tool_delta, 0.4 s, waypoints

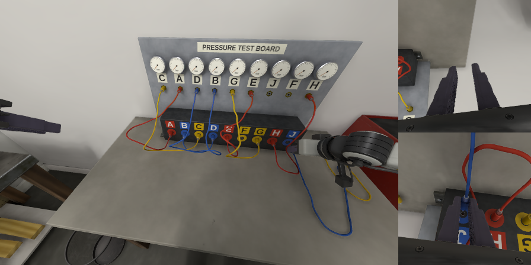R 386 417 357, 9 76 64, -99 0 14, 14. L -394 221 262, -4 77 64, -100 0 -6, 26. Base. Head -4 42. Camera 485, 0 67 74, 100 0 0

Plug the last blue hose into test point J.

R494501503500500500486 L500500500499500499500 B500500500 E500500
